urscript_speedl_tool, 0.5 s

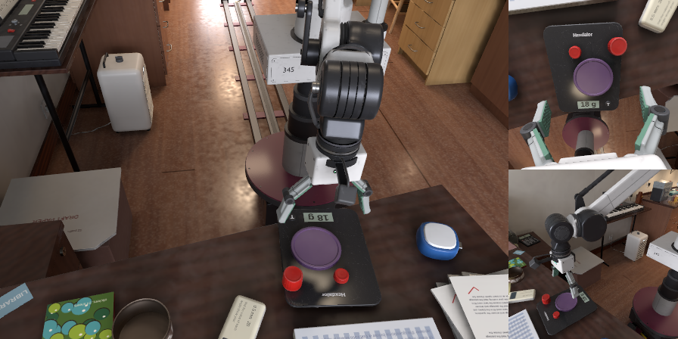R 128 520 444, 0 100 0, -99 0 -15, 126. Camera 1378, 1 68 73, 100 -2 0

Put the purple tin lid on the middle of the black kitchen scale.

speedl(in_tool([0.000, 0.000, -0.006, 0.00, 0.00, 0.00]), a=5)
rq_move(0)
